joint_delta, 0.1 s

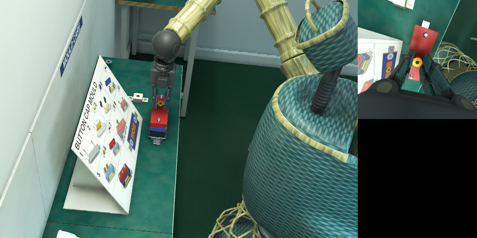R joints 131 30 67 122 -60 -72 -33, 541 -1 116, -1 0 -100, -92 -39 1, 23. Torso joints 434. Camera 86 1070 1099, 25 -70 -67, -90 -42 10

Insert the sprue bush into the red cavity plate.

R498499497502496505502490
